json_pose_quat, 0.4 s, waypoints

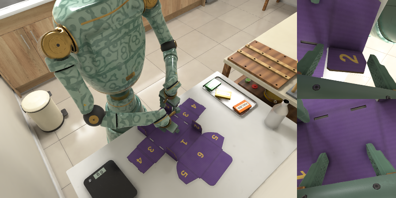R 391 30 18, 0 43 -90, 100 0 0, 69. L 293 111 34, -15 1 -99, -99 0 15, 80. Base. Camera 768 -445 1001, -48 42 -77, 72 69 -7
{"right": {"position": [0.391, 0.030, 0.018], "rotation": [0.158, -0.691, -0.688, -0.155], "gripper": 0.069}, "left": {"position": [0.293, 0.111, 0.034], "rotation": [0.049, 0.706, -0.705, -0.054], "gripper": 0.080}, "base": [0.000, 0.000, 0.000]}

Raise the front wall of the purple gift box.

{"right": {"position": [0.390, 0.029, 0.010], "rotation": [0.157, -0.695, -0.685, -0.153], "gripper": 0.070}, "left": {"position": [0.305, 0.112, 0.035], "rotation": [0.067, 0.704, -0.703, -0.074]}, "base": [0.000, 0.000, -0.001]}
